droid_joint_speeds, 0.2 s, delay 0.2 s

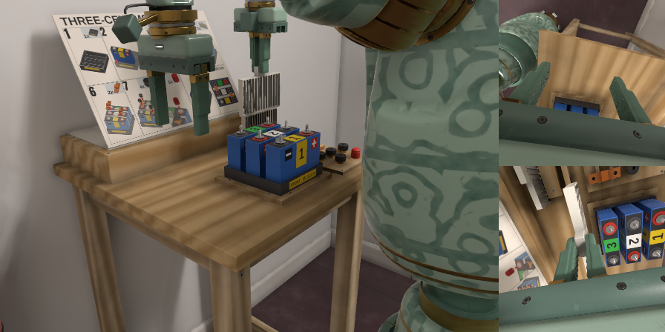R joints 114 22 -101 94 -107 103 -52, 482 -73 214, 1 0 -100, -100 0 -1, 11. L joints 130 61 -121 133 130 -95 5, 355 255 183, -1 0 -100, 100 0 -1, 80. Torso joints 338. Base. Camera -107 615 336, 63 -69 -36, -74 -67 -2

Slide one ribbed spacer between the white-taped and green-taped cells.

[-0.04, -0.31, 0.16, 0.27, -0.01, -0.02, 0.61, 1.00, 0.00, 0.00, 0.00, 0.00, 0.00, 0.00, 0.00, 0.27, 0.000, 0.000, 0.000, 0.00]
